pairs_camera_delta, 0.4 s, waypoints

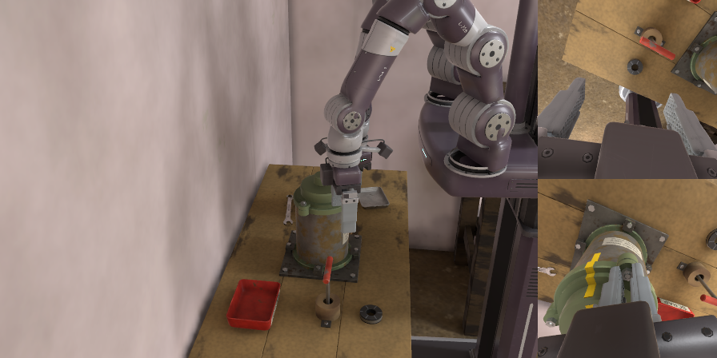R 218 26 1505, 4 87 49, 38 44 -81, 12. L 156 71 1209, 5 87 49, -9 -48 87, 94. Base. Camera 1728, -5 -87 -48

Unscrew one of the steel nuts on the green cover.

R: position x=+3 y=+0 z=+0 rotation rx=+1.2 ry=+20.5 rz=+11.4 grip=+15 | L: position x=+1 y=+0 z=+0 | base forward=+0 left=+0 turn_left=+0.0
